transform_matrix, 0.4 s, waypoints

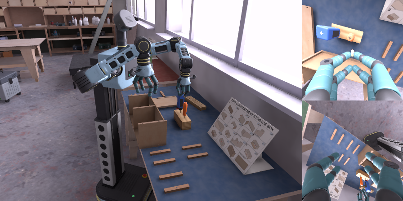R 373 -372 1321, 6 3 -100, -94 34 -4, 60, tips 19 -38 131, 19 38 131, -19 38 131, -19 -39 131. L 448 76 1133, -9 7 -99, 73 -67 -12, 3, tips 19 9 131, 19 -11 131, -19 -7 130, -19 6 130. Base. Camera 751 -1273 1735, -33 84 -43, 93 36 -1
right matrix: -0.340 -0.939 0.055 0.373 -0.939 0.342 0.029 -0.372 -0.046 -0.042 -0.998 1.321; gripper: 0.060; thumb: 0.019 -0.038 0.131; index: 0.019 0.038 0.131; middle: -0.019 0.038 0.131; ring: -0.019 -0.039 0.131
left matrix: 0.673 0.735 -0.090 0.448 0.740 -0.669 0.073 0.076 -0.007 -0.116 -0.993 1.133; gripper: 0.003; thumb: 0.019 0.009 0.131; index: 0.019 -0.011 0.131; middle: -0.019 -0.007 0.130; ring: -0.019 0.006 0.130
base: 0.000 0.000 0.000

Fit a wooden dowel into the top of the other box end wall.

right matrix: -0.340 -0.939 0.056 0.372 -0.939 0.342 0.031 -0.372 -0.048 -0.042 -0.998 1.321; gripper: 0.059
left matrix: 0.904 0.428 -0.010 0.366 0.428 -0.903 0.046 -0.085 0.010 -0.046 -0.999 1.116; gripper: 0.000; thumb: 0.019 0.005 0.129; index: 0.019 -0.002 0.128; middle: -0.019 -0.002 0.128; ring: -0.019 0.001 0.128
